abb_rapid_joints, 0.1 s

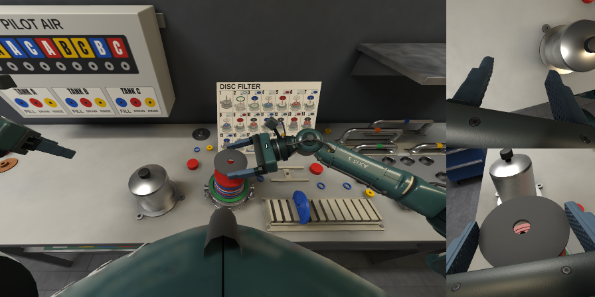R joints 45 47 -61 108 -63 44 -63, 413 -25 186, 0 94 -35, 100 0 1, 97. L joints 131 100 -116 123 -88 81 0, 379 398 271, 38 -17 -91, -42 -91 0, 61. Torso joints 492. Base. Head 0 47. Camera 109 0 560, 68 0 -73, 0 -100 0
T_ROB_R: MoveAbsJ [44.8,47.4,-60.6,107.8,-62.7,43.7,-63.5], vmax, fine, tool0;
T_ROB_R: g_MoveTo 97.2;
T_ROB_L: MoveAbsJ [131.4,99.6,-116.4,122.7,-87.6,81.0,-0.1], vmax, fine, tool0;
T_ROB_L: g_MoveTo 60.6;
Set_torso [492.0];
Set_base [0.0,0.0,0.0];
Set_head [0.0,46.9];

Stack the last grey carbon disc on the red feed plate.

T_ROB_R: MoveAbsJ [44.5,47.3,-60.7,107.6,-62.8,43.7,-63.7], vmax, fine, tool0;
T_ROB_R: g_MoveTo 87.3;
Set_base [-0.1,0.0,0.0];
